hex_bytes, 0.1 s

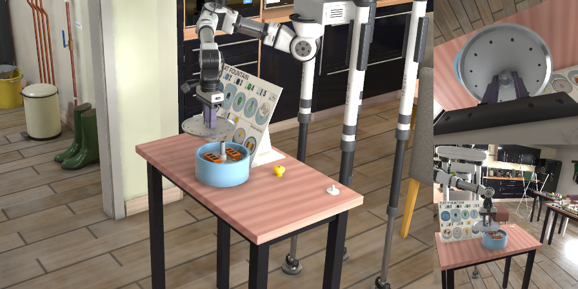R -16 793 1929, 0 100 -1, -49 1 87, 29. Base. Camera 1763, 0 41 91, 100 -1 0

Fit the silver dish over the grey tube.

7D26FA80180880780CFFA800800800
